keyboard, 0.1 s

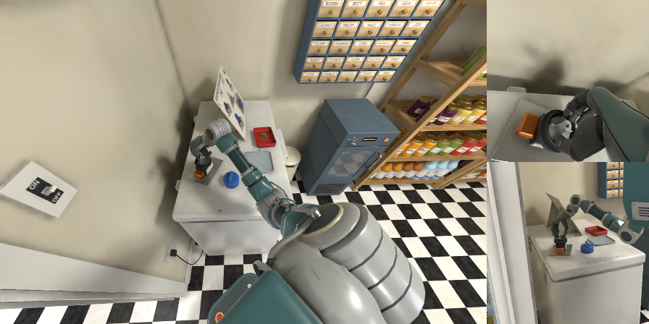R -189 556 486, -3 100 0, -84 -2 54, 32, tips 15 23 123, 21 72 124, 4 69 125, -13 69 122, -28 72 109. Base. Head -40 50. Camera 651, 0 77 64, 100 0 0

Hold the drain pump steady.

> z2 thumb 0 6 0 index 0 1 1
